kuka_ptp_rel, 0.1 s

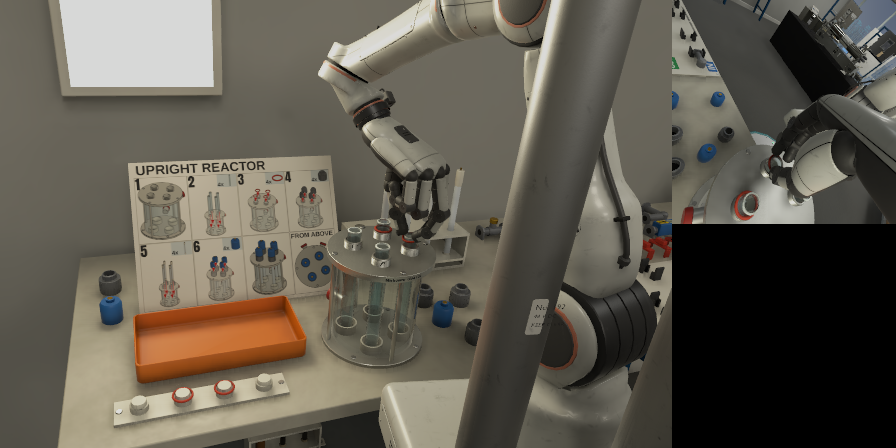R joints -23 16 101 -60 130 111, 436 86 238, -9 -2 -100, -70 -70 8, 15, tips 21 49 177, 34 85 178, 9 85 177, -14 57 93, -30 56 84. Torso joints 494. Base. Camera -405 374 642, 89 -16 -42, -15 -99 7

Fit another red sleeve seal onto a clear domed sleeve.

PTP_REL {A1 0.03, A2 0.06, A3 0.23, A4 0.32, A5 -0.50, A6 0.36}
GRIP(15.7)
